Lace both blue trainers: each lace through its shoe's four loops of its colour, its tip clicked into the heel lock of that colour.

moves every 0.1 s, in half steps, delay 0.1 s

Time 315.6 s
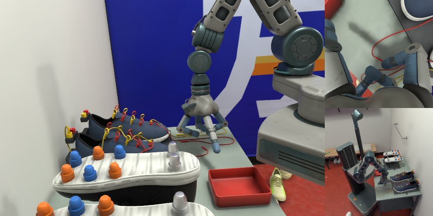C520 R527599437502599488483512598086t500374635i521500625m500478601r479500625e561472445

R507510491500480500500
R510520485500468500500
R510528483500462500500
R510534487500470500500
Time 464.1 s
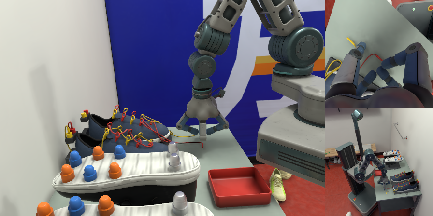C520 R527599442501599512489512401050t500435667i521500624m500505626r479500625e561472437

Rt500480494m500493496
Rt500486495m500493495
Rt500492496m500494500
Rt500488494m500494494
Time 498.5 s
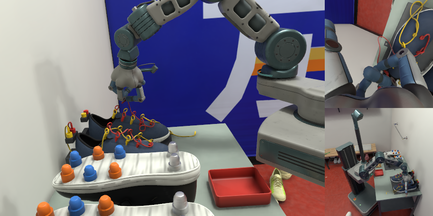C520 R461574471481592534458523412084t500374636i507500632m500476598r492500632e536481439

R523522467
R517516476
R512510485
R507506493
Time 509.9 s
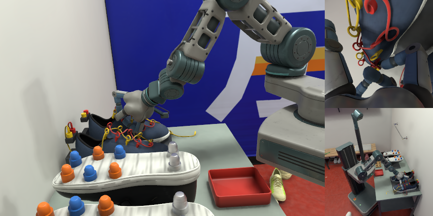C520 R456581450428555542445493417084t500374636i521500624m500476598r480500624e541488423

Ri495500502r505500502
Ri495500502r505500502
Ri495500502r505500502
Ri495500501r505500501
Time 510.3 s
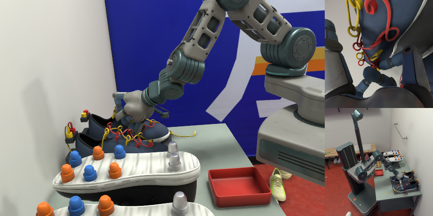C520 R456581450428555542445493417084t500374636i514500627m500476598r486500627e541488423

Ri494500500r506500500
Ri494500499r506500498
Ri494500498r507500497
Ri493500497r507500497
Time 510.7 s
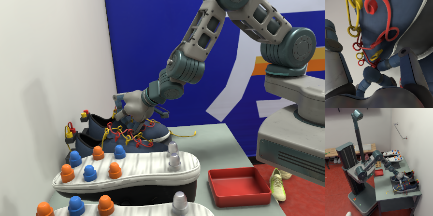C520 R456581450428555542445493417084t500374636i508500628m500476598r492500628e541488423

hold
Ri493500496r507500495
hold
R498500498
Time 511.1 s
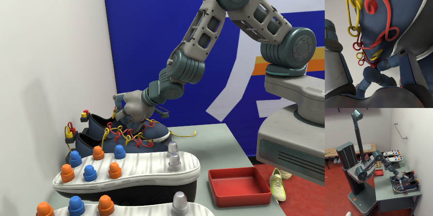C520 R456581450428555542445493417084t500374636i508500629m500476598r492500630e541488423

R497498494
R494494487
R494490481
R497480475
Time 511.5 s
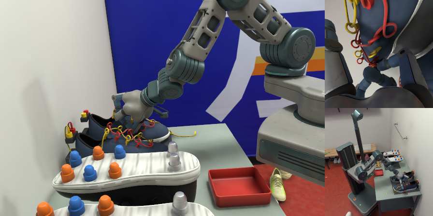C520 R455580448428555542445493417084t500374636i507500630m500476598r492500630e541487422

R504468472498498498500
R522448475495496491500
R537432477492494485500
R551420480488492480500
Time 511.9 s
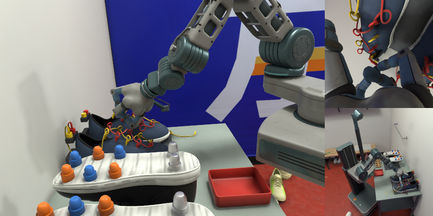C520 R458572443429559540447493416084t500374636i507500630m500476598r492500630e545482421

R557412481487488478500
R561408484487488476500
R561408484487488476500
R559408482487488476500
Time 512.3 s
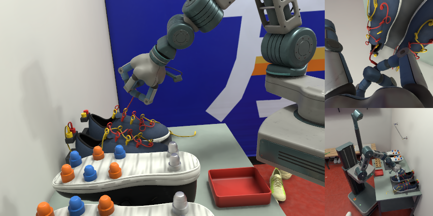C520 R470553439437572529452493413084t500374636i507500630m500476598r492500630e565467430

R559408482489488474500
R561408484489488474500
R559410484489488474500
R557414483491490477500
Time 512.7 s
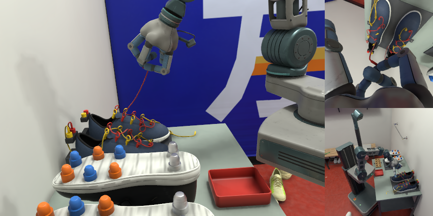C520 R483534435449584518459494409084t500374636i507500630m500476598r492500630e582462438

R548422484492492481500
R538440487494494485500
R528456490
R519466490499498496500
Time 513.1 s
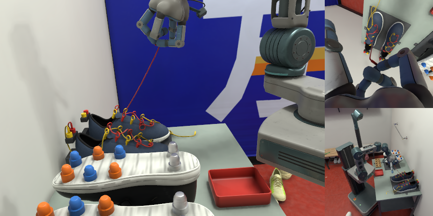C520 R493520431458590511463494407084t500374636i507500630m500476598r492500630e589461440

R515470490
R513472490
R513474490
R513474492
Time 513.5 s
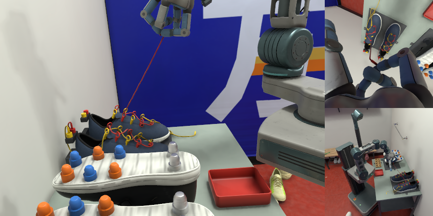C520 R497513429459591510464494407084t500374636i507500630m500476598r492500630e590461441

R513476492
R511482493
R507488495
hold
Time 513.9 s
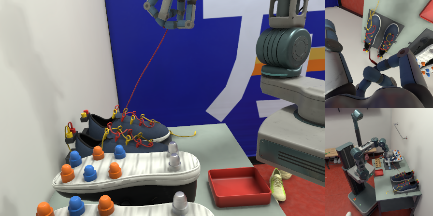C520 R499509428459591510464494407084t500374636i507500630m500476598r492500630e590461441

R500500500
hold
hold
hold
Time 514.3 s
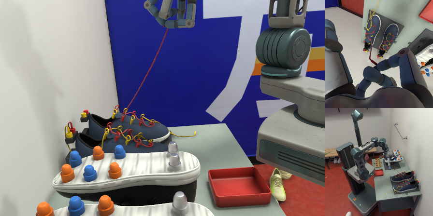C520 R500509428459591510464494407084t500374636i507500630m500476598r492500630e590461441

hold
hold
hold
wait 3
R511502493
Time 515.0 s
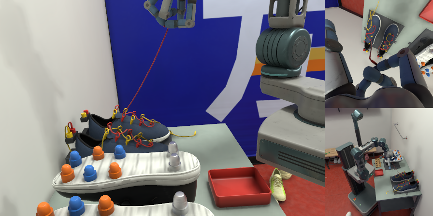C520 R500509428459591510464494407084t500374636i507500630m500476598r492500630e590461441

R524508485498500498500
R544516473
R557526463497500496500e530502520
R564538462497500496500
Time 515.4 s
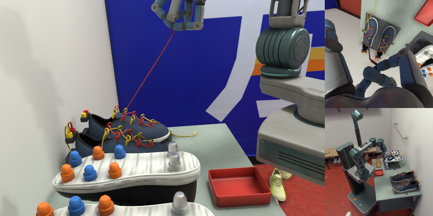C520 R506511423460591510464494407084t500374636i507500630m500476598r492500630e592461443

R561554468497500494500
R546574484497500490500
R536592503498500486500
R525606523498502482500
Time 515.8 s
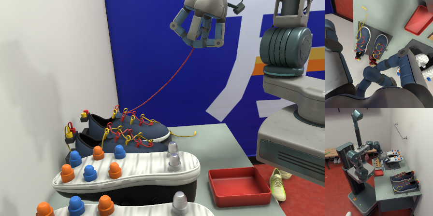C520 R518525418465593509463494407084t500374636i507500630m500476598r492500630e598462449

R519616539499502480500
R514622544499504480500
R514622544501504480500
R514622544501504480500
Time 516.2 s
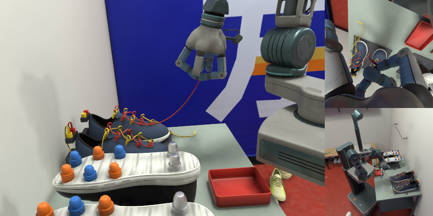C520 R522550426478597509460500408084t500374636i507500630m500476598r492500630e599462445

R512622544501504480500
R514622546501504480500
R514620546501506480500e397520484
R511616542500506482500e396536492
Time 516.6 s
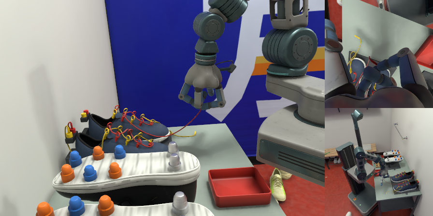C520 R525576435494599511458507410084t500374636i507500630m500476598r492500630e584461439

R509610536500504484500
R505596521499502490500
R499580506501502494500
R498564498
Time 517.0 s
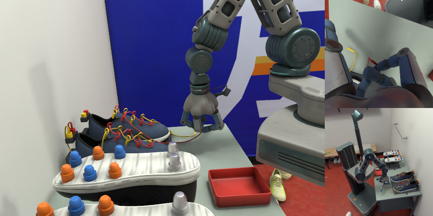C520 R527598441505599510456512411084t500374636i507500630m500476598r492500630e562470437

R495554493
R495538491
R497524494
R499512496
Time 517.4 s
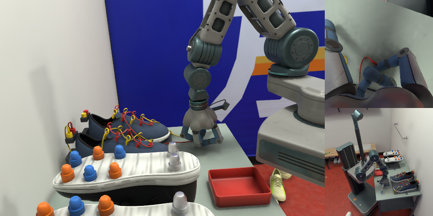C520 R526608440506599511456513411084t500374636i507500630m500476598r492500630e551477435

hold
hold
hold
Ri509500507r500500501
Ri506500500r499500500
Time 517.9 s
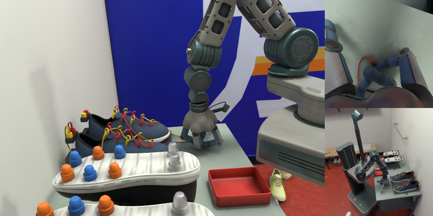C520 R526610440506599511456512411084t500374636i507500630m500476598r492500630e549478435

Ri510500508r499500500
Ri511500507
Ri511500507
Ri511500507
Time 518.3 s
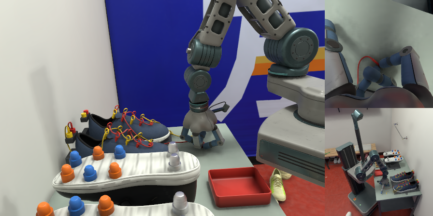C520 R526609440506599511456512411084t500374636i515500634m500476598r491500630e550478435

Ri511500506r501500500
Ri511500506
Ri511500506
Ri511500506
Ri511500506
Ri511500506
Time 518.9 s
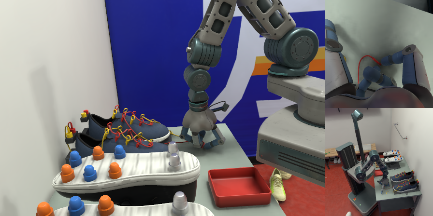C520 R526609440506599511456512411084t500374636i522500636m500476598r492500630e550478435

R504504501i511500506
R504500501i511500506
R504494501500498500500i511500506
R504484501500492500500i512500505
R504474503500484500500i512500505
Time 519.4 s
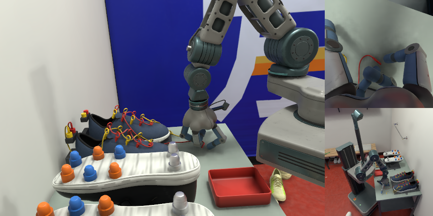C520 R526608440506599511457512411084t500374636i530500640m500476598r492500630e551477435

R503466506500470500500i512500504
R503466508500458500500i507500504
R503474508500460500500i503500503
R501484504502470500500i501500503
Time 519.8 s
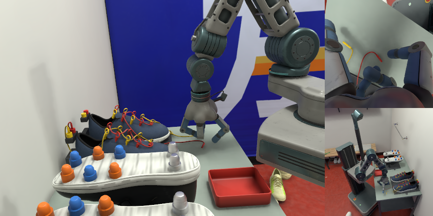C520 R527601441503599512479512403084t500374636i542500645m500476598r492500630e557473436

R502492502i501500503
R500498500500496500500i502500503
Ri503500503
Ri503500503
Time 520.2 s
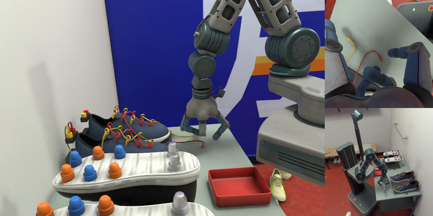C520 R527599442501599512489512401084t500374636i544500649m500476598r492500630e560471436

Rt500517514i487500490m500511511r489500496
Rt500559531i477500478m500535524
Rt500599527m500538523r491500496
Rt500602507m500530516r495500497
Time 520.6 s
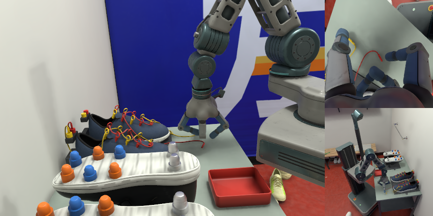C520 R527599442501599512489512401065t500410660i529500637m500495614r484500627e560471436

Rt500563495m500514505r496500498
Rt500527493i497500495m500506501
Rt500512495m500506501
Rt500508496
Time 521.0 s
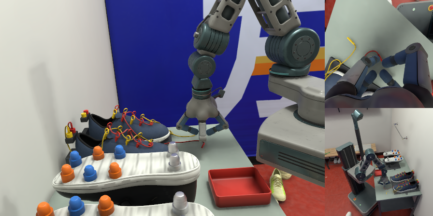C520 R527599442501599512489512401004t500493661i522500627m500516623r479500624e560471436

Rm500504501
Rt500492501m500495502
Rt500492501m500495502
Rt500491500m500495502
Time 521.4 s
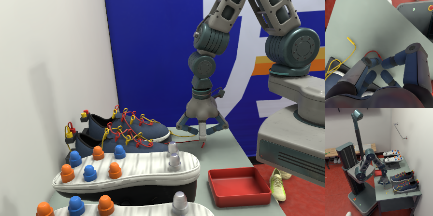C520 R527599442501599512489512401004t500495658i521500625m500518625r479500624e560471436

Rt500473508m500495502
Rt500473508m500495501
Rt500473507m500495501
Rt500472503m500494500
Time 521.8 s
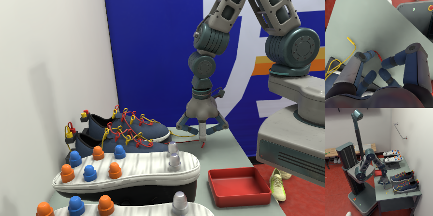C520 R527599442501599512489512401025t500468666i521500625m500512627r479500624e560471436

Rt500472501m500494499
Rt500472498m500493498
Rt500473496m500493496
Rt500475494m500493496
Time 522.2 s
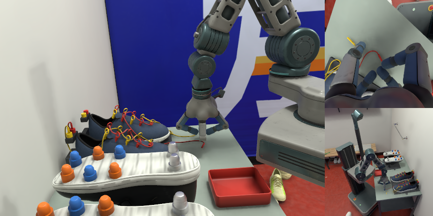C520 R527599442501599512489512401052t500434667i521500625m500505626r479500624e560471436

Rt500479493m500493495
Rt500486494m500493495
Rt500492495m500494500
Rt500486492m500494495
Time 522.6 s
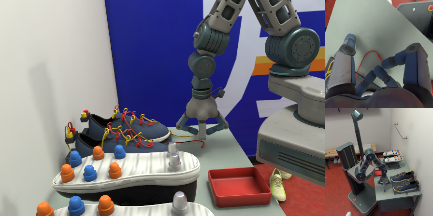C520 R527599442501599512489512401069t500408659i521500625m500496621r479500624e560471436

Rt500480488m500494494
Rt500477486m500494492
Rt500479485m500494493
Rt500485488m500494494
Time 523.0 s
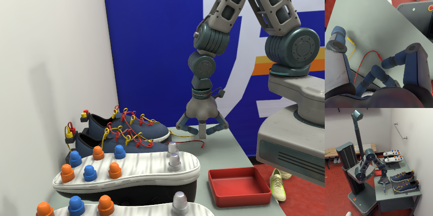C520 R527599442501599512489512401085t500386646i521500625m500489615r479500624e560471436

Rm500495494
Rm500495494
Rm500495493
Rm500495494
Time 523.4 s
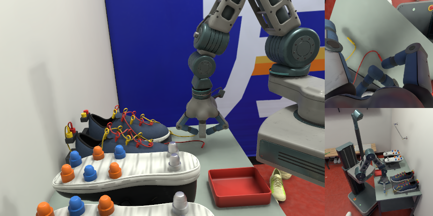C520 R527599442501599512489512401090t500374636i521500625m500483608r479500624e560471436

Rm500495493
Rm500496493
Rm500497495
R502500502500502500500
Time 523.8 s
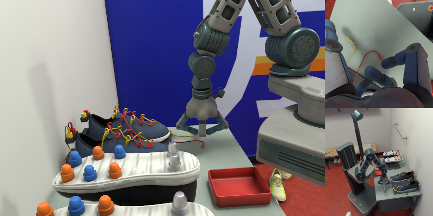C520 R527600442501599512489512401085t500374636i521500625m500478600r479500624e560471436

R503504504500510500500
R505510509500520500500
R508518515500532500500
R510526517500540500500
